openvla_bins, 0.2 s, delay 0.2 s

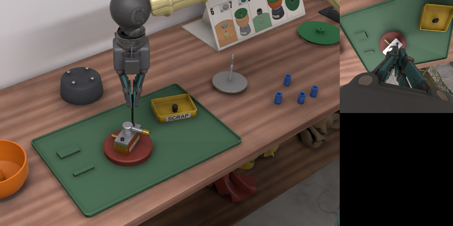R -89 -41 1296, -3 78 62, 100 -4 9, 4. Camera 957, 3 -77 -63

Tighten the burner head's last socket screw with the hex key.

130 127 129 132 70 80 0
